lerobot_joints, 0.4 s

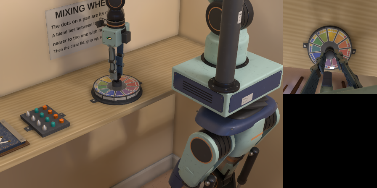R joints 3 34 28 124 -33 29 29, 400 144 86, 1 0 -100, 38 -93 0, 30. Torso joints 420. Base. Camera -773 1053 861, 65 -57 -51, -66 -75 1
{"j1.pos": 2.5, "j2.pos": 33.9, "j3.pos": 27.8, "j4.pos": 123.9, "j5.pos": -33.3, "j6.pos": 28.8, "j7.pos": 28.6, "grip.pos": 22, "t1.pos": 420.4, "forward.pos": 0.0, "left.pos": 0.0, "turn_left.pos": 0.0}

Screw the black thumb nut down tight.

{"j1.pos": -8.3, "j2.pos": 31.7, "j3.pos": 15.2, "j4.pos": 123.7, "j5.pos": -18.5, "j6.pos": 26.0, "j7.pos": 64.7, "grip.pos": 15, "t1.pos": 420.3, "forward.pos": 0.0, "left.pos": 0.0, "turn_left.pos": 0.0}
